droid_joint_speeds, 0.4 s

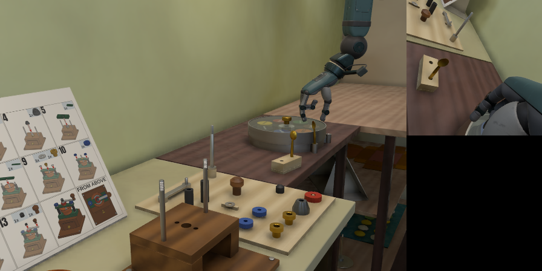R joints -32 49 129 -35 -1, 430 249 979, 1 -1 -100, 84 55 0, 25, tips 15 19 124, 15 75 125, 6 43 74. Torso joints 864. Base. Camera 160 1484 1250, 45 -86 -26, -89 -46 -1

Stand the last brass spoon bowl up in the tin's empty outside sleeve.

[-0.28, -0.01, -0.37, 0.36, -0.40, 0.74, 0.000, 0.000, 0.000, 0.000, 0.000, 0.000, 0.000, 0.000, 0.000, 0.000, 0.000, 0.000, 0.000]
